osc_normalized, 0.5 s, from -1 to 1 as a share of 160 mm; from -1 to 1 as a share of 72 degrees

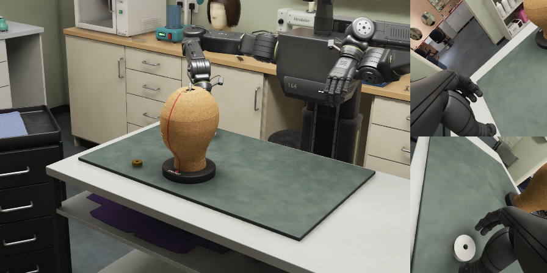R 378 -246 908, 0 -1 -100, 64 77 -1, 57, tips 13 5 105, 19 74 106, 5 74 105, -8 34 55, -18 33 50. L 471 243 1123, 0 -1 -100, -100 -1 0, 45, tips 13 -10 104, 18 -68 105, 3 -68 106, -11 -69 102, -23 -70 91. Base. Camera 1912 843 1591, -76 -54 -36, -59 81 2

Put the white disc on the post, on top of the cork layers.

[-0.004, 0.005, -0.103, 0.000, 0.000, 0.000, -0.41, 0.000, 0.000, 0.000, 0.000, 0.000, 0.000, 0.000, 0.000, 0.000, 0.000, 0.000, 0.000, 0.000, 0.000, 0.000, 0.000, 0.000, 0.000, 0.000, 0.000, 0.000, -0.12, 0.000, 0.000, 0.000, 0.000, 0.000, 0.000, 0.000, 0.000, 0.000, 0.000, 0.000, 0.000, 0.000, 0.000, 0.000, 0.000, 0.000, 0.000]
